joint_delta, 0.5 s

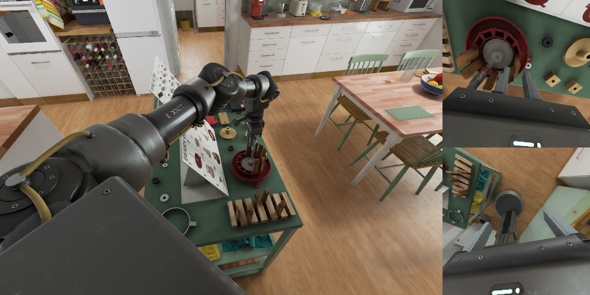R joints 136 38 -84 139 -81 49 -162, 321 -216 494, 0 0 -100, 0 -100 0, 110. L joints 87 15 -124 37 -66 25 76, 673 327 133, 0 0 -100, 66 75 0, 28. Torso joints 919. Base. Head 38 46. Camera 113 50 735, 54 43 -72, 62 -78 0

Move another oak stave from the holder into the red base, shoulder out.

R500502499500499500498500 L547501512567474488460500 B500500500
